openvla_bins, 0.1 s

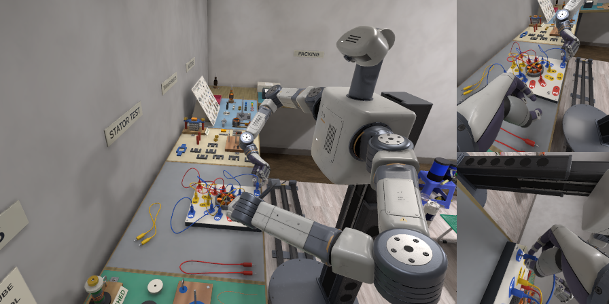R 133 146 1170, -28 89 -37, 94 18 -29, 1, tips 16 35 124, 16 57 125, 7 45 64, -11 43 57, -22 42 51. L 75 212 840, 38 63 68, 58 41 -71, 9, tips 16 -30 124, 15 -64 125, 7 -43 74, -10 -41 66, -21 -39 60. Base. Camera 744, 3 -88 -48

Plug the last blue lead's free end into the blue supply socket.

128 129 129 128 128 128 0 128 128 128 128 128 128 128 128 128 128 128 128 128 128 128 128 128 128 128 128 128 24 128 128 128 128 128 128 128 128 128 128 128 128 128 128 128 128 128 128
